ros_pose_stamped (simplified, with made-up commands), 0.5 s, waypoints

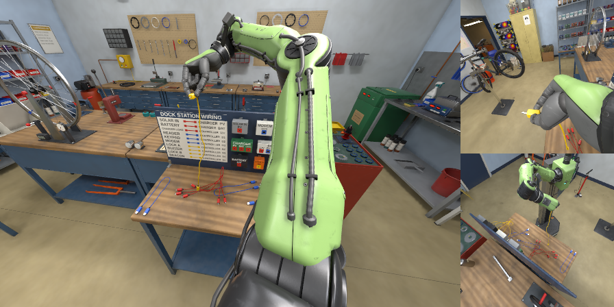R 426 -427 597, -26 64 -72, 95 32 -6, 1, tips 15 36 124, 16 59 125, 7 46 62, -10 44 55. Base. Head -60 36. Camera 97 -76 713, 41 -70 -58, -86 -50 0
pose: {position: {x: 0.4258, y: -0.4267, z: 0.5967}, orientation: {x: -0.551, y: -0.747, z: -0.195, w: 0.317}}
gripper: {position: 0.0013}
thumb: {thumb_x: 0.0146, thumb_y: 0.0361, thumb_z: 0.1237}
index: {index_x: 0.0156, index_y: 0.0592, index_z: 0.1255}
middle: {middle_x: 0.0070, middle_y: 0.0457, middle_z: 0.0616}
ring: {ring_x: -0.0101, ring_y: 0.0437, ring_z: 0.0548}
base: {forward: 0.0000, left: 0.0000, turn_left: 0.000}
head: {pan: -1.044, tilt: 0.620}

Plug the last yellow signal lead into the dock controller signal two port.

pose: {position: {x: 0.4207, y: -0.4284, z: 0.5984}, orientation: {x: -0.551, y: -0.747, z: -0.197, w: 0.316}}
gripper: {position: 0.0000}
thumb: {thumb_x: 0.0176, thumb_y: 0.0554, thumb_z: 0.1165}
index: {index_x: 0.0187, index_y: 0.0398, index_z: 0.1180}
middle: {middle_x: 0.0070, middle_y: 0.0458, middle_z: 0.0617}
base: {forward: -0.0311, left: 0.0033, turn_left: -0.216}
